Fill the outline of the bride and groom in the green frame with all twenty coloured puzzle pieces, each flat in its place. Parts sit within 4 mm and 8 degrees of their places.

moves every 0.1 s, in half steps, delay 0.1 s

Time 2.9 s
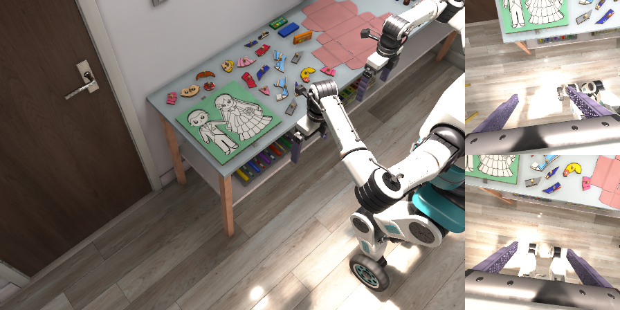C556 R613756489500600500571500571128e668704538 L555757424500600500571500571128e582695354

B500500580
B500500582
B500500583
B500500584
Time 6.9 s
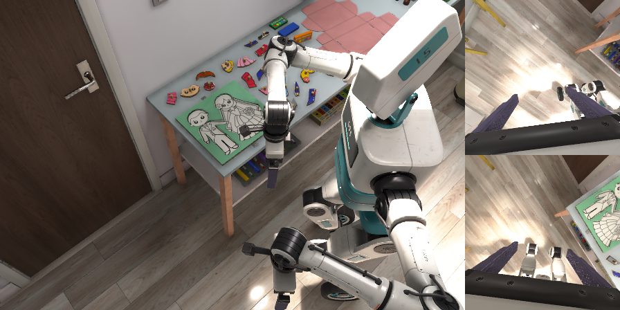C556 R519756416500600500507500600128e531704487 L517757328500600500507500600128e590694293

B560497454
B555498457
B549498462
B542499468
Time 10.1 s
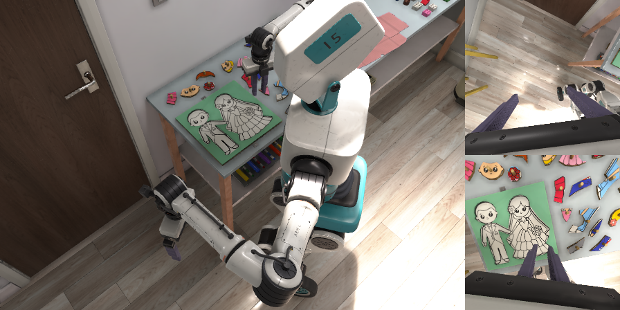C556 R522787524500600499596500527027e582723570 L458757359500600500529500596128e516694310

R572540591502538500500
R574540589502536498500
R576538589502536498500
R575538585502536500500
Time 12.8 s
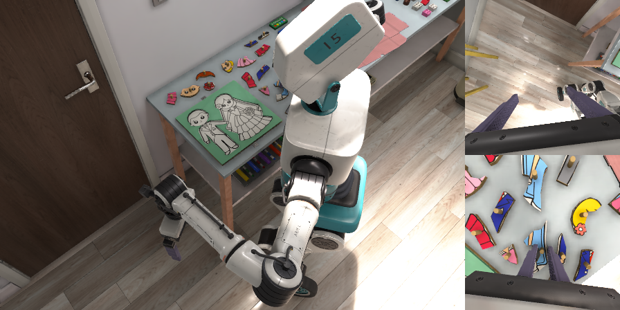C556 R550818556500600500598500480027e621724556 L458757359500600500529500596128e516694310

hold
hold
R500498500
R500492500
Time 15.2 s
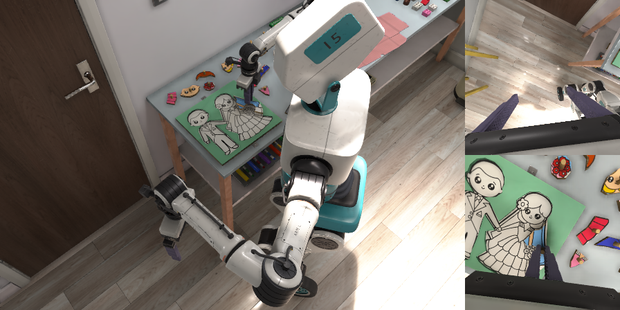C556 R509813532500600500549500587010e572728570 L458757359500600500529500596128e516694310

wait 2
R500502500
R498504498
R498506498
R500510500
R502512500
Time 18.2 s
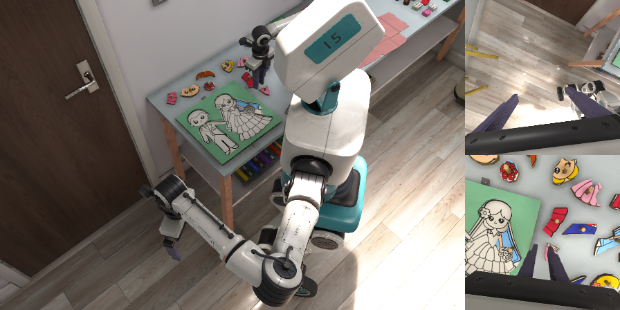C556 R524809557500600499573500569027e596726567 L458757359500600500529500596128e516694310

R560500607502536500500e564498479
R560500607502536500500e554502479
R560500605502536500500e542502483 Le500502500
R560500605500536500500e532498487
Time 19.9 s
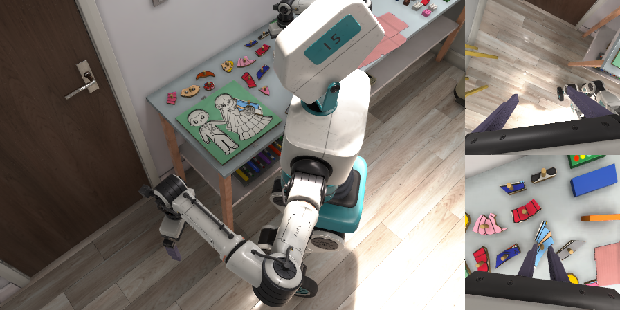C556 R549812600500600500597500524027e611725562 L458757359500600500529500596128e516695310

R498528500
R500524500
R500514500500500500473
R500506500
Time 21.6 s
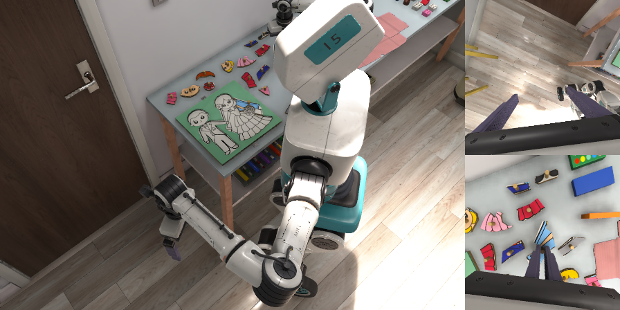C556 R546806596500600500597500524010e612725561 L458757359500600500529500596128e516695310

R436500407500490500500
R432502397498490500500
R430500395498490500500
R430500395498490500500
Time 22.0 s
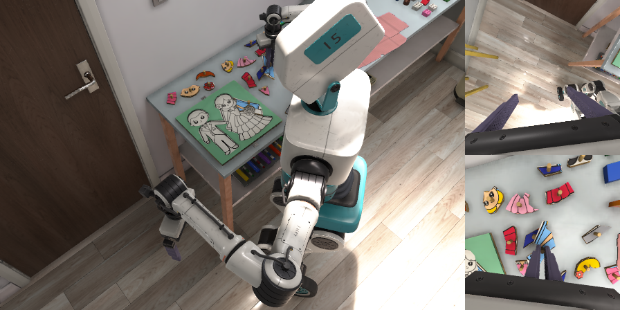C556 R532806576500600501595499532010e607726564 L458757359500600500529500596128e515695310

R430500395498490500500
R430500393498490500500
R428500395498490502500
R428500395498490502500e398500512
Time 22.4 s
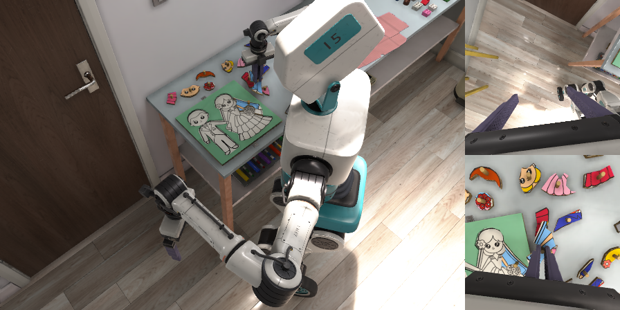C556 R515806550500600500592499540010e586727569 L458757359500600500529500596128e515695310

R430500395498490500500e388496504
R430498395500490502500
R430500395500490502500
R432500399498490502500
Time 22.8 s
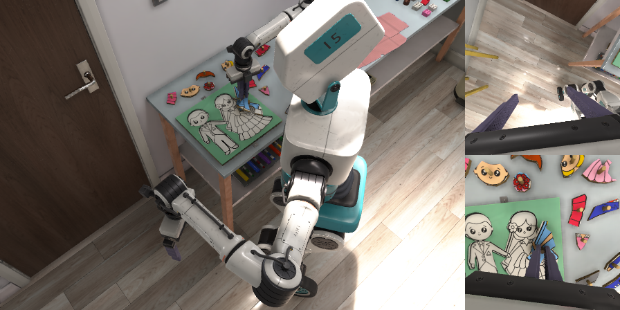C556 R501806529500600501589500546010e567726569 L458757359500600500529500596128e515694310

R441504413498492500500
R455506431498494500500
R473518460
R488528484500498502500e482508492
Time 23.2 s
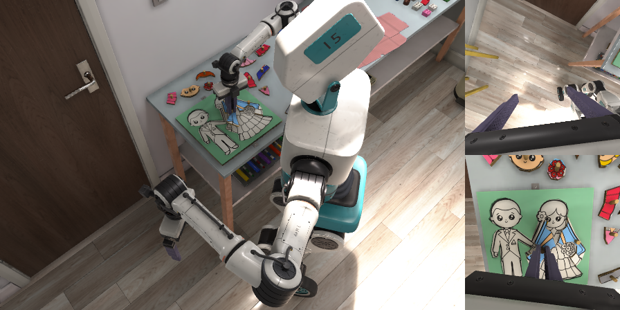C556 R489808511501600500586499550010e543729562 L458757359500600500529500596128e515694310

R496528496e492504496
R498516500
R500508500
hold
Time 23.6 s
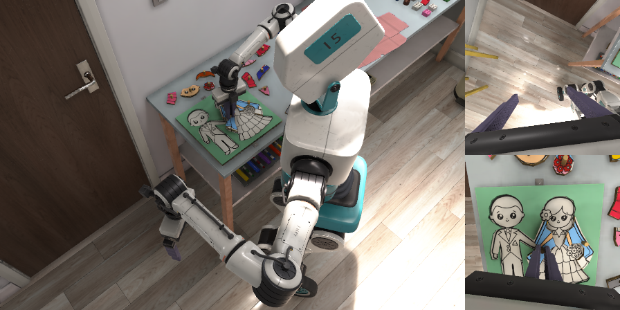C556 R489813511500600500586500551010e542730562 L458757359500600500529500596128e515695310

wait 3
R500500500
R502502500
R502506500
R500510500
R500510500
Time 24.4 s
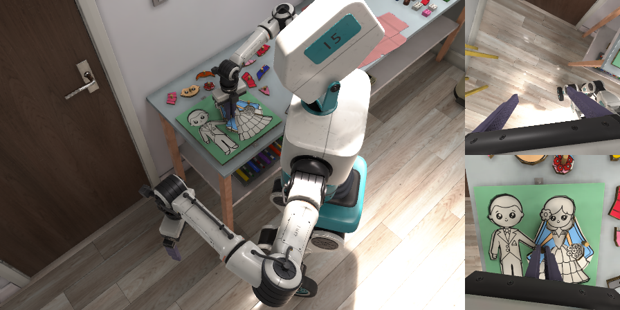C556 R489814511500600500586500551010e542730562 L458757359500600500529500596128e515695310

R500510500
R500508500
R498506498
R498504498
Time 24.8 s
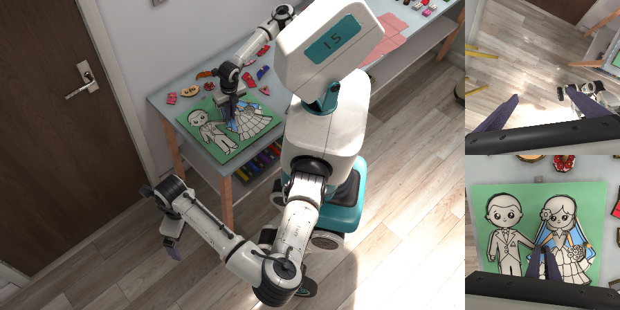C556 R489815511500600500586500551010e542731561 L458757359500600500529500596128e515695310

R500502500
hold
hold
R500502502500500500517
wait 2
R500502500
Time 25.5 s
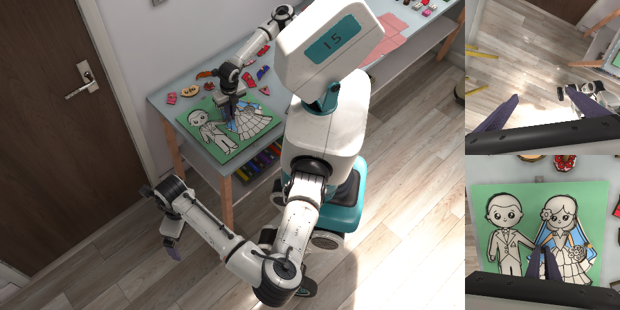C556 R489816511500600500586500551010e542731561 L458757359500600500529500596128e515695310

hold
hold
R500496500
R500490500
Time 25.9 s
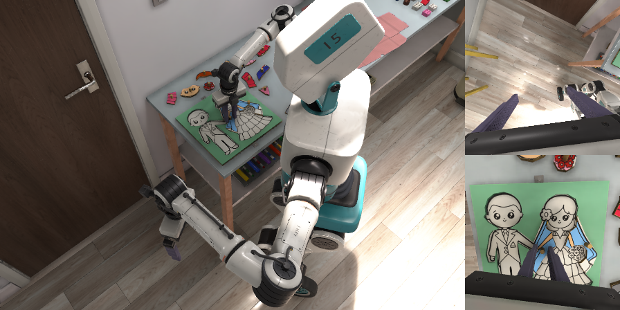C556 R489816511500600500586500551027e542731561 L458757359500600500529500596128e515695310

R500480500
R500470500
R506470504500506500500
R516480516500516500500
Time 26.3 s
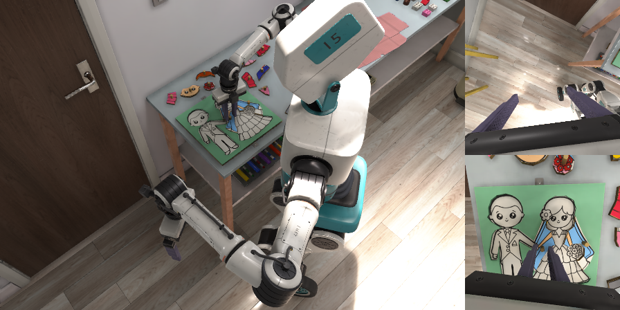C556 R489811511499600500586500551027e543729562 L458757359500600500529500596128e515695310

R533492535502534500500
R555498555504556500500
R573500569504572500500
R585500577506584500500
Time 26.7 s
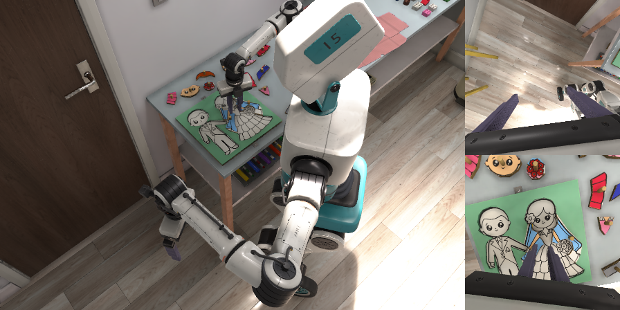C556 R498809520499600502598500520027e558729567 L458757359500600500529500596128e515695310

R591500576506588500500
R593498570506590498500
R597498562506590496500
R599500552506590496500
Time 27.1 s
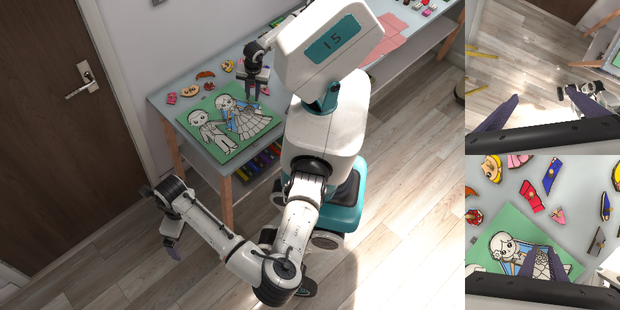C556 R518809536502600506589500455027e583728569 L458757359500600500529500596128e515695310

R603500542504590494500
R607500532502590494500
R610500522502590494500e611492462 Le500500500
R614500514502590492500e613494450
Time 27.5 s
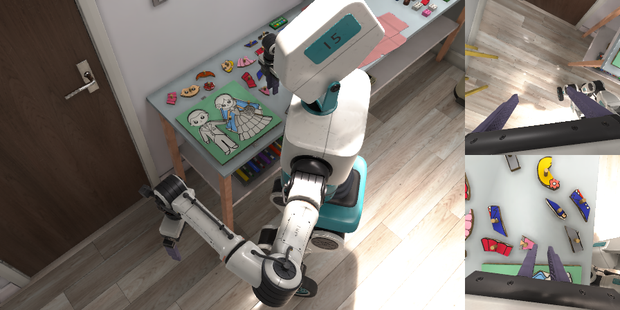C556 R541809544509599504541500409027e608725563 L458757359500600500529500596128e515695310

R616500506500588492500e615490436
R620500498500588492500e615484420
R612500494500582494500e604486410
R596500494500570494500
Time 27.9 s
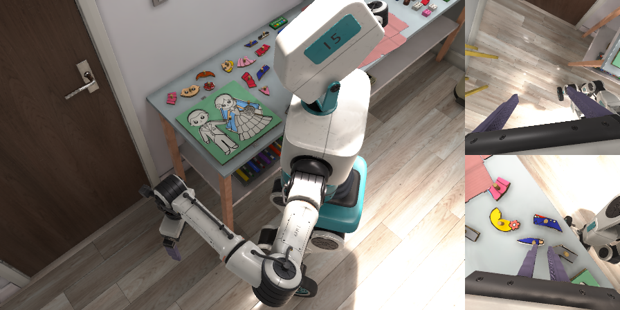C556 R567809545514599496475500403027e632722546 L458757359500600500529500596128e515695310

R570502493498552496500
R540508495498530496500
R518510498500512498500
R506508502
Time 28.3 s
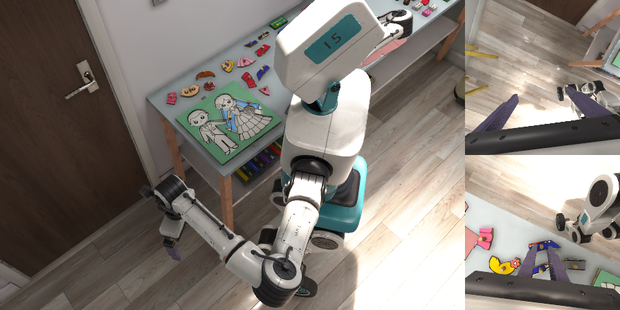C556 R580810544514599490445500417027e640720536 L458757359500600500529500596128e515695310

R500506502
hold
R500500500
hold
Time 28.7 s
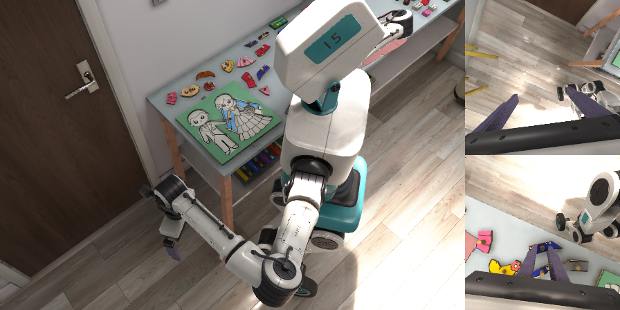C556 R580811544514599491444500417027e640720536 L458757359500600500529500596128e515695310

hold
hold
R500506500
R502512500
R502522500
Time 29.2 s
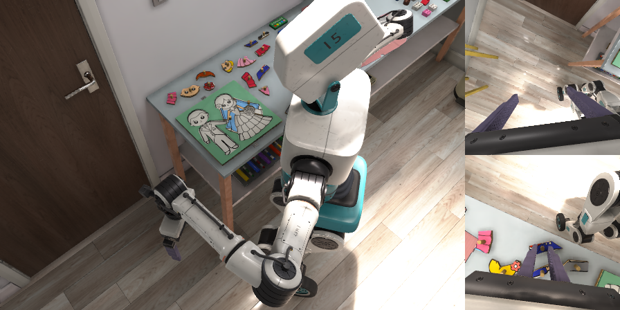C556 R580812544514599491445500417027e640720537 L458757359500600500529500596128e515695310

R500528500e492508510
R500524500e494508508
R498514500500500500473e496508506
R500506500e496504504
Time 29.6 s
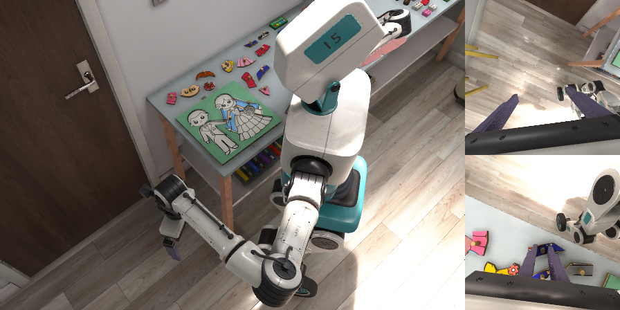C556 R580816544514599491445500417027e639721538 L458757359500600500529500596128e515695310

hold
hold
hold
hold
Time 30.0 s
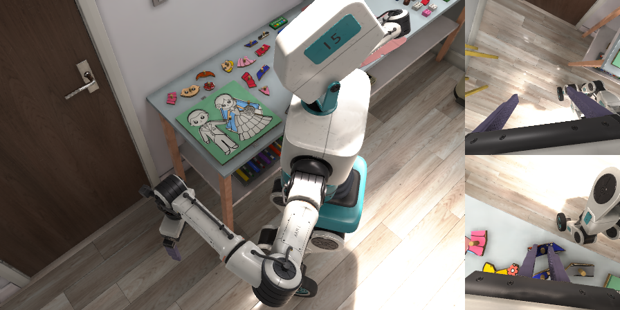C556 R580817544514599491445500417027e639721539 L458757359500600500529500596128e515695310

hold
hold
hold
hold
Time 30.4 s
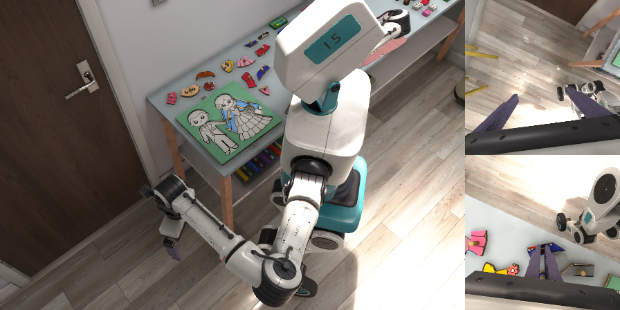C556 R580817544514598491445500417010e639721539 L458757359500600500529500596128e515695310

R500498500
R500492500
R500482500
R500466500
R498452500
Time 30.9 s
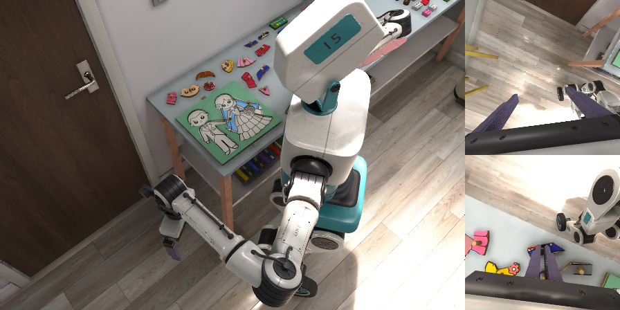C556 R580813544514599491444500417010e640720537 L458757359500600500529500596128e515695310

R490456506
R476470516e486512520
R443486533
R413496551
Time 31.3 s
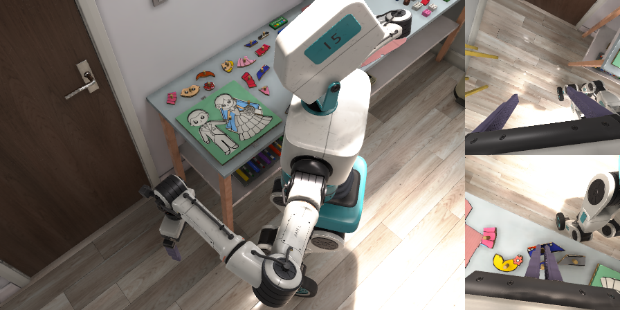C556 R574806548514599491445500417010e636722542 L459757359500600500529500596128e515695310

R391500562
R379500566e386518590
R375500562500498502500e383518574
R377500558502494502500
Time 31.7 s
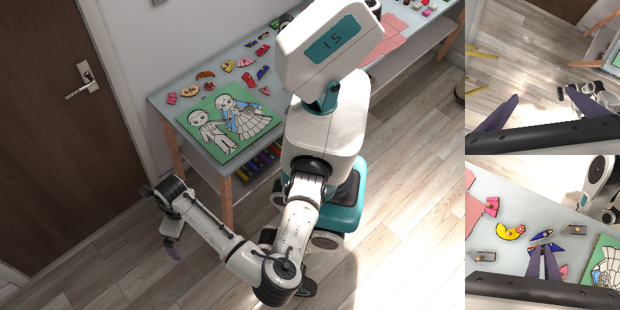C556 R549806561515598490445500417010e612725561 L458757359500600500529500596128e515695310

R383500548502488502500
R387502540502482502500
R392502528502478502500
R396500518502474502500
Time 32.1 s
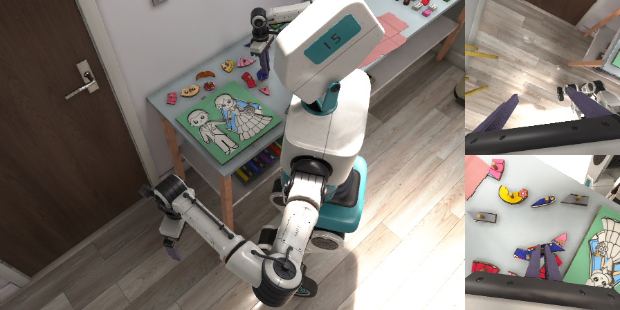C556 R523806570516598491455499411010e587727569 L458757359500600500529500596128e515695310

R402500506502474500500e400498506
R406500492502474500500
R412500478502474502500
R419502465500474502500
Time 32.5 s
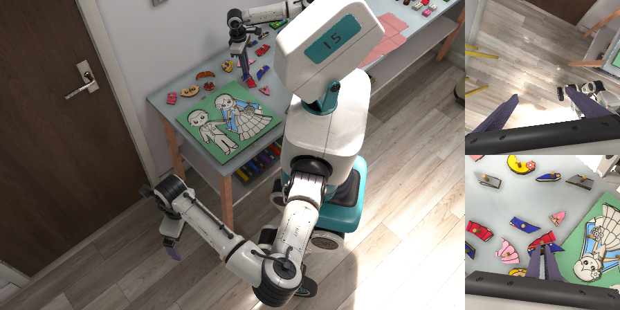C556 R505806569517598495472500404010e570727569 L458757359500600500529500596128e515695310

R425502451500474502500
R429500437500474502500
R435500425500474502500
R439500413500474500500
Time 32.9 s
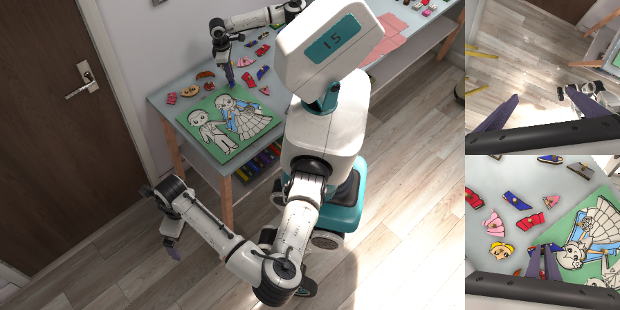C556 R487806555517598499494500400010e549728565 L458757359500600500529500596128e515695310

R444500399500474500500e431494469
R448500389500474500500
R452498381500474502500
R456500373498476502500
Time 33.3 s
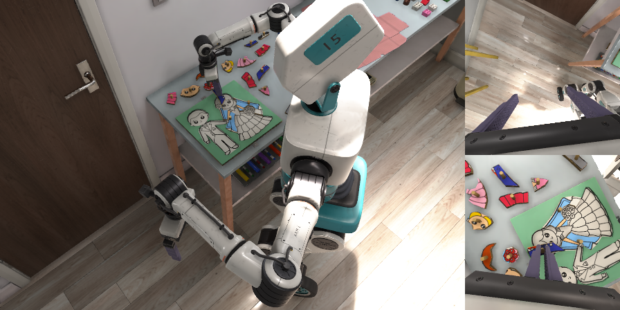C556 R477806535518598502511500401010e537727559 L458757359500600500529500596128e515695310

R458500367498476500500
R462500367500476500500
R470502385500480500500
R478508412498484502500
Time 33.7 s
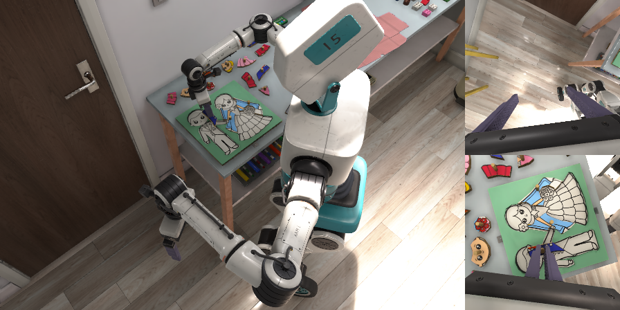C556 R467806504517598506531500405010e517729542 L458757359500600500529500596128e516695310

R487520450498490502500
R494528478
R498526494
R500518500500500500500
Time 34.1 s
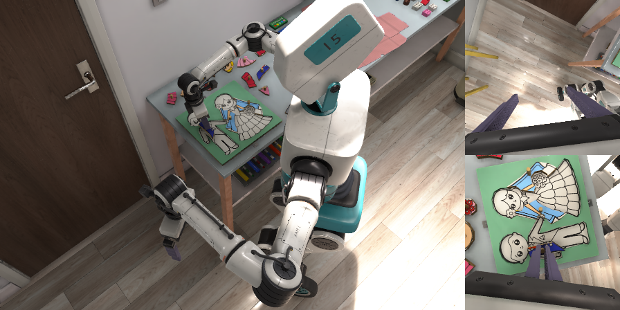C556 R465811496516599506535500406010e514732537 L458757359500600500529500596128e515695310

R500508502
hold
hold
R500500500
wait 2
R502502500
R502504498
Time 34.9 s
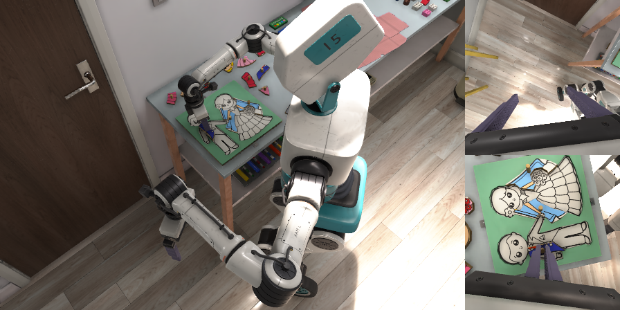C556 R465812496516599506535500406010e513732537 L458757359500600500529500596128e516695310

R502506498
R500510500
R500512500
R500510500
